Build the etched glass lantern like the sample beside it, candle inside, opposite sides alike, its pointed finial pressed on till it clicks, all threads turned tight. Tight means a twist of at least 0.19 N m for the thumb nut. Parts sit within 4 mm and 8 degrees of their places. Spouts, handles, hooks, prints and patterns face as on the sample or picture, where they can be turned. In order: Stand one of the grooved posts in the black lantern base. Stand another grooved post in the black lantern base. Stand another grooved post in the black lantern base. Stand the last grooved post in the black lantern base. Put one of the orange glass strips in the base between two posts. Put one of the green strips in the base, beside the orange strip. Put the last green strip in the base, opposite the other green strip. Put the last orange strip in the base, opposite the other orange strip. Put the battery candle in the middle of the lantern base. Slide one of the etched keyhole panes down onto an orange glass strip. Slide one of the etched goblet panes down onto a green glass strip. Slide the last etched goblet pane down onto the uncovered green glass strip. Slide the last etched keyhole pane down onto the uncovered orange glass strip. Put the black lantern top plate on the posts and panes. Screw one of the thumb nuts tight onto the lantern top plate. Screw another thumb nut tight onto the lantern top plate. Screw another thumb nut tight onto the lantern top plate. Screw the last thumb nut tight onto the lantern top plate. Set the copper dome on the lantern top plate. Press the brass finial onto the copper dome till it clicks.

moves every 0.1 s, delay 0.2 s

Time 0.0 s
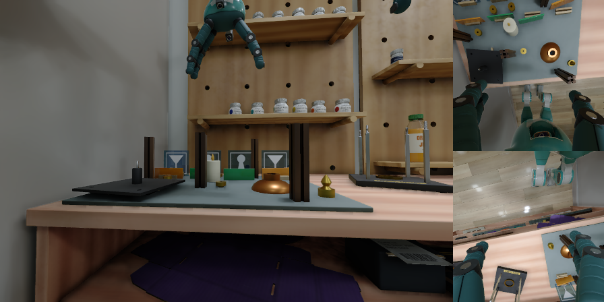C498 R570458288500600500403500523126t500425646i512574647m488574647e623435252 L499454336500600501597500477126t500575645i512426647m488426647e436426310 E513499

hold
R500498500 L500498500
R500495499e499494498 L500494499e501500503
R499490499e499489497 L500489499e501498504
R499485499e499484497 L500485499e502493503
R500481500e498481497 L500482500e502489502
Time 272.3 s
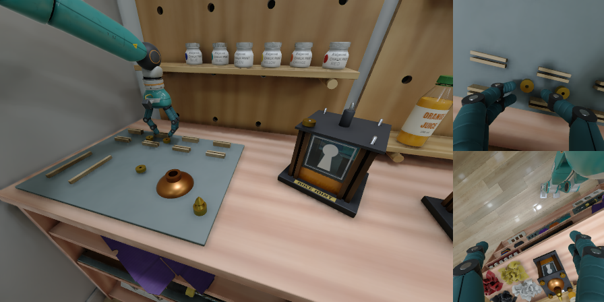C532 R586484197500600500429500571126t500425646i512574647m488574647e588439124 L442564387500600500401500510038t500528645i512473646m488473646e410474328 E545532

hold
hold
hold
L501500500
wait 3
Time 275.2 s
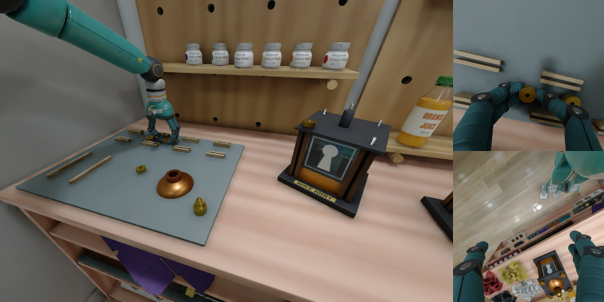C532 R586484197500600500429500571126t500425646i512574647m488574647e587439124 L442573387500600500401500510021t500520646i512484647m488480647e412478329 E545532

Lt500491497i500504498m500507498
Lt500491497i500505498m500507498
Lt500490496i500507497m500509497
Lt500489496i500508497
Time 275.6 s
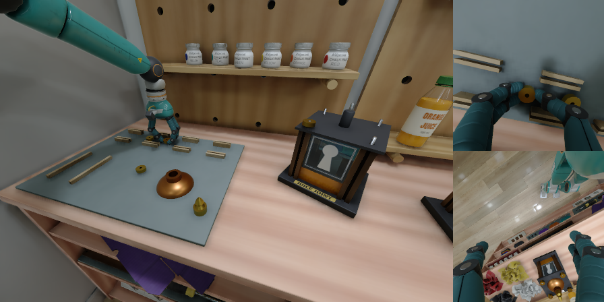C532 R586484197500600500429500571126t500425646i512574647m488574647e587439124 L442573387500600500401500510018t500517645i512484646m488481647e412478329 E545532

Lt500488496m500510497
hold
L500499500t500488495
L501494500i500508497m500511496
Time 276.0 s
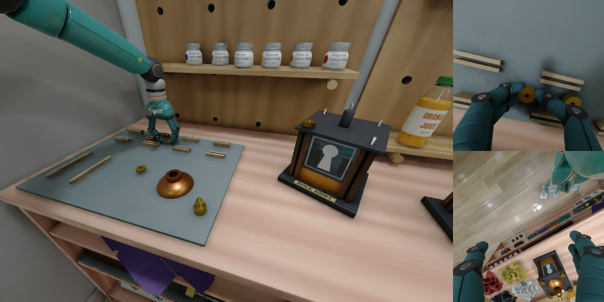C532 R586484197500600500429500571126t500425646i512574647m488574647e587439124 L442573387500600500401500510017t500517645i512484646m488481646e412478329 E545532

L503487498t500487495
L513481489500501500500i500509497
L523477479m500512496
L531476472500502500500t500487495
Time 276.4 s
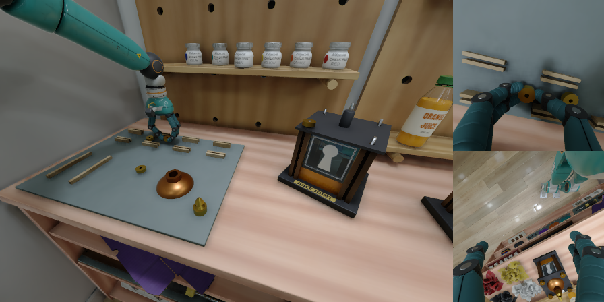C532 R586484197500600500429500571126t500425646i512574647m488574647e587439124 L445568385500600500401500511017t500517645i512484646m488481646e411475328 E545532

L535475469500502500500
L537475468499502500500t500485494i500511496m500513495
L537475469499502500500
L538476469499503500500
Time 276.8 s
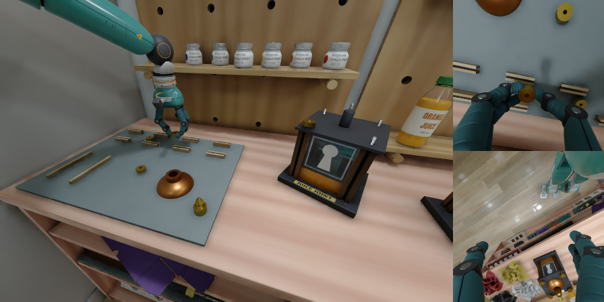C532 R586484197500600499429500571126t500425646i512574647m488574647e587439124 L459557373500600501401500513017t500517645i512484646m488481646e409467328 E545532

L539477470
L540478470500502500500
L541479471500502500500
L542480472499503500500
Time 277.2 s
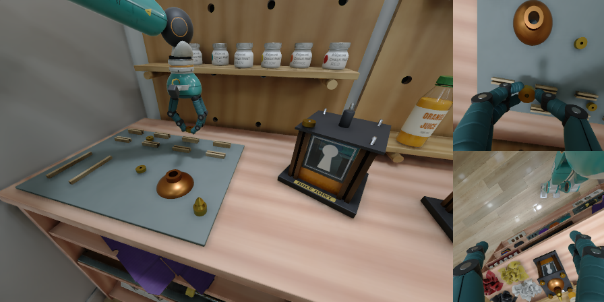C532 R586484197500600499429500571126t500425646i512574647m488574647e588439124 L476547360500600501401500517017t500517645i512484646m488481646e412465329 E545532

L543480473
L543481473500502500500e529500509
L544482473500503500500
L545484475
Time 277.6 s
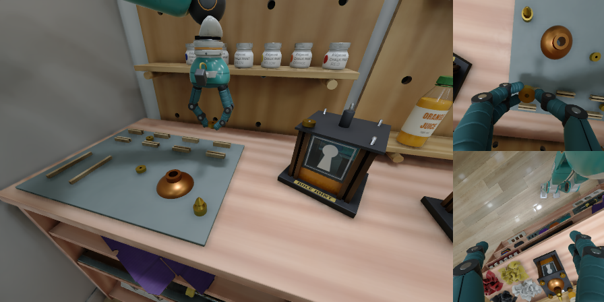C532 R586484197500600499429500571126t500425646i512574647m488574647e588439124 L494539348500600501402500520017t500517645i512484646m488481646e423465333 E545532

L544484477500502500500
L535489482500502500500
L525493487
L519495491499501499500
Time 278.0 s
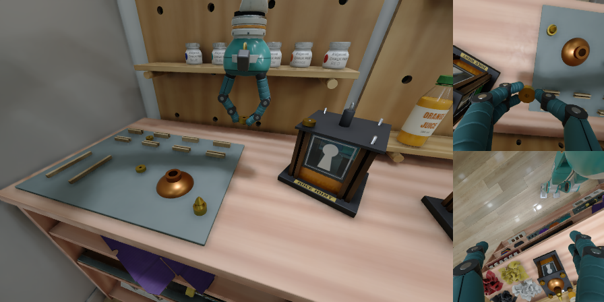C532 R586484197500600500429500571126t500425646i512574647m488574647e588439124 L510533339500600501403499523017t500517645i512484646m488481646e435466335 E545532

L519494491500502499500e518510500
L522494490e522535498
L528494488500501500500e531553493
L532494487500501500500e538547489
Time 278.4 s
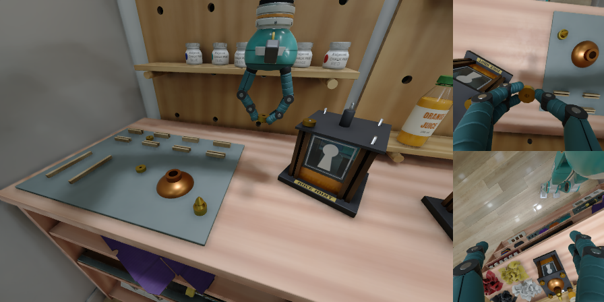C532 R586484197500600500429500571126t500425646i512574647m488574647e588439124 L521529334501600501403500525017t500517645i512484646m488481646e446473335 E545532

L538491485500502500500e544525488
L544492482500502500500e548507488
L550492481501502500500e550494487
L552492483501502500500
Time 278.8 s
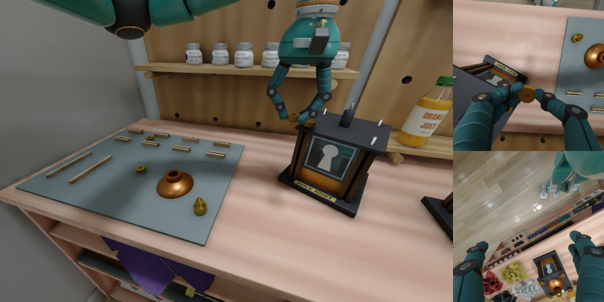C532 R586484197500600499429500571126t500425646i512574647m488574647e588439124 L537527328500600500404500527017t500517645i512484646m488481646e464486330 E545532

L550493484501503499500
L546495485
L539498488500502499500
L528503491
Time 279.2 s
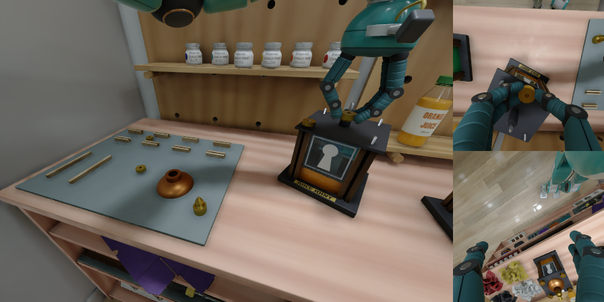C532 R586484197500600499429500571126t500425646i512574647m488574647e588439124 L558524321500600501405500530017t500517645i512484646m488481646e485482323 E545532

L516508495
L507511498
L502510500
hold
